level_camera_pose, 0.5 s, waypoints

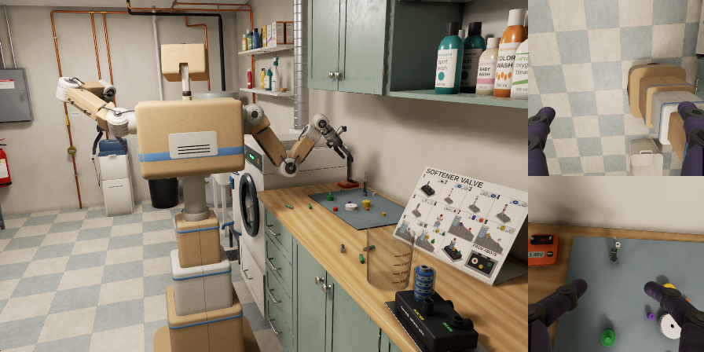R 395 424 1892, 58 79 19, 32 0 -95, 61, tips 0 -39 146, 0 38 147. L -774 366 1929, 0 100 0, 96 0 27, 126, tips 0 75 146, 0 -74 147. Base. Camera 642, -1 26 97, 100 2 0
R599606723558579519532500405061t500500500i500500500 L307592732500600500596500527126t500500500i500500500 B500500500

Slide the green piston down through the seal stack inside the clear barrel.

R599606723558579520532500405061t500499500 L307591732500600500596500527126 B503503513
